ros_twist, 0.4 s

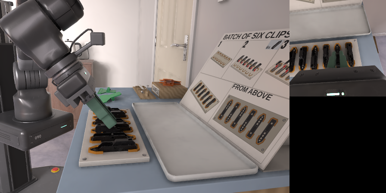R 623 -221 56, 49 38 -79, 61 -79 0, 10. Camera 867 -558 214, -42 87 -24, 89 44 4

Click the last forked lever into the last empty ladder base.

twist: {linear: {x: 0.001, y: 0.004, z: -0.014}, angular: {x: 0.00, y: 0.02, z: 0.00}}
gripper: {position: 0.000}
